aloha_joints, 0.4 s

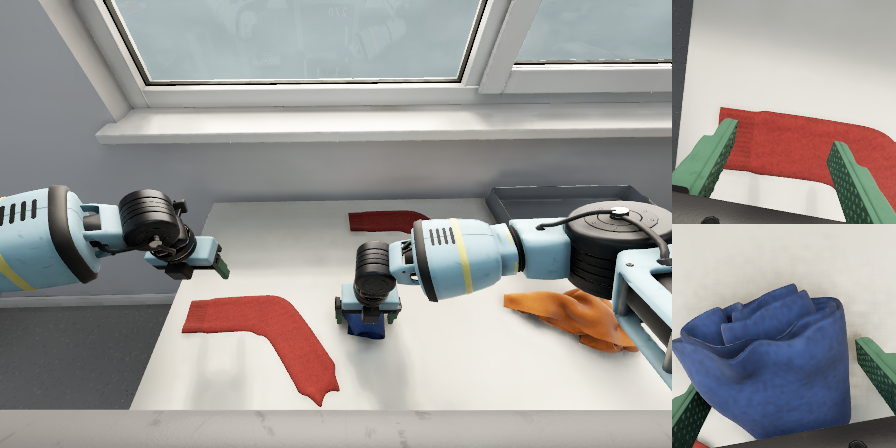R joints 95 21 -111 98 73 -66 -96, 407 -66 777, -1 1 -100, 0 -100 -1, 106. L joints 99 57 -99 113 -111 72 -120, 464 280 879, 17 0 -99, 0 -100 0, 70. Torso joints 464. Base. Head 0 48. Camera 156 0 1380, 67 0 -74, 0 -100 0
[1.732, 0.997, -1.721, 1.971, -1.930, 1.251, -2.095, 0.64, 1.665, 0.358, -1.943, 1.718, 1.269, -1.159, -1.683, 0.97, 0.464, 0.000, 0.000, 0.000, 0.001, 0.837]

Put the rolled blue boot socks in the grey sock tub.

[1.731, 0.997, -1.721, 1.971, -1.930, 1.251, -2.095, 0.64, 1.660, 0.357, -1.947, 1.719, 1.252, -1.154, -1.675, 0.97, 0.464, 0.000, 0.000, 0.000, 0.000, 0.836]
